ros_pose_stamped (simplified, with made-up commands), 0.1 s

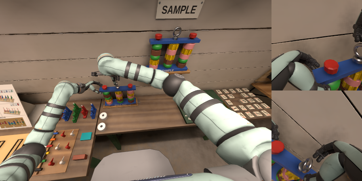R 527 69 247, -4 -2 -100, 98 -17 -3, 40, tips 12 13 104, 20 66 105, 5 65 105. L 536 186 179, 0 -70 -72, -100 0 0, 46, tips 13 -10 105, 18 -69 105, 4 -69 105. Base. Head -6 46. Camera 90 -6 634, 67 -7 -74, -10 -99 0
right_pose: {position: {x: 0.5273, y: 0.0692, z: 0.2468}, orientation: {x: -0.765, y: -0.644, z: 0.020, w: 0.005}}
right_gripper: {position: 0.0402}
right_thumb: {thumb_x: 0.0124, thumb_y: 0.0126, thumb_z: 0.1045}
right_index: {index_x: 0.0199, index_y: 0.0657, index_z: 0.1052}
right_middle: {middle_x: 0.0052, middle_y: 0.0652, middle_z: 0.1049}
left_pose: {position: {x: 0.5363, y: 0.1857, z: 0.1789}, orientation: {x: 0.654, y: -0.656, z: 0.266, w: 0.267}}
left_gripper: {position: 0.0463}
left_thumb: {thumb_x: 0.0129, thumb_y: -0.0100, thumb_z: 0.1047}
left_index: {index_x: 0.0176, index_y: -0.0688, index_z: 0.1053}
left_middle: {middle_x: 0.0035, middle_y: -0.0691, middle_z: 0.1055}
base: {forward: 0.0000, left: 0.0000, turn_left: 0.000}
head: {pan: -0.101, tilt: 0.798}

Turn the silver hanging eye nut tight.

right_pose: {position: {x: 0.5242, y: 0.0687, z: 0.2511}, orientation: {x: -0.712, y: -0.702, z: 0.030, w: 0.012}}
right_gripper: {position: 0.0404}
right_thumb: {thumb_x: 0.0126, thumb_y: 0.0123, thumb_z: 0.1045}
right_index: {index_x: 0.0204, index_y: 0.0654, index_z: 0.1051}
right_middle: {middle_x: 0.0052, middle_y: 0.0653, middle_z: 0.1049}
left_pose: {position: {x: 0.5364, y: 0.1858, z: 0.1788}, orientation: {x: 0.654, y: -0.656, z: 0.265, w: 0.267}}
left_thumb: {thumb_x: 0.0130, thumb_y: -0.0097, thumb_z: 0.1047}
left_index: {index_x: 0.0176, index_y: -0.0690, index_z: 0.1053}
left_middle: {middle_x: 0.0035, middle_y: -0.0684, middle_z: 0.1055}
base: {forward: 0.0001, left: -0.0001, turn_left: 0.000}
